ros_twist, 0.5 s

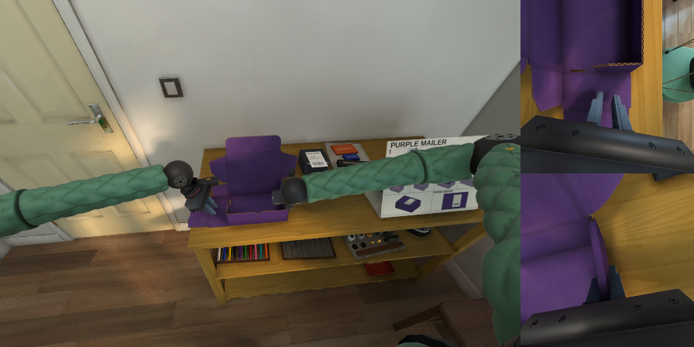R 654 -170 825, 52 -1 -85, -2 -100 0, 9. L 626 111 850, 3 -36 -93, -96 24 -12, 16. Camera 144 -10 1462, 73 -9 -68, -12 -99 0

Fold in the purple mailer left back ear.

right_twist: {linear: {x: 0.000, y: 0.001, z: 0.000}, angular: {x: 0.00, y: 0.00, z: 0.00}}
right_gripper: {position: 0.007}
left_twist: {linear: {x: 0.082, y: 0.059, z: 0.008}, angular: {x: -0.38, y: -0.46, z: -0.87}}
left_gripper: {position: 0.000}
